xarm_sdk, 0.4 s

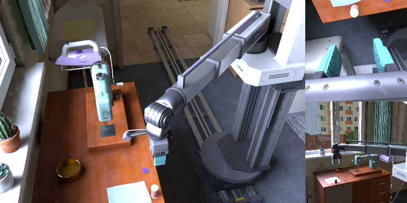R 650 527 245, 0 0 -100, -1 -100 0, 60. Camera 795 1165 1016, -15 -76 -63, -98 21 -1
arm.set_servo_cartesian([649.7, 526.9, 244.8, -179.9, -0.1, -0.5])
arm.set_gripper_position(543)

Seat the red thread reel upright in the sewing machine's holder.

arm.set_servo_cartesian([649.7, 526.8, 196.7, -179.9, -0.1, -0.5])
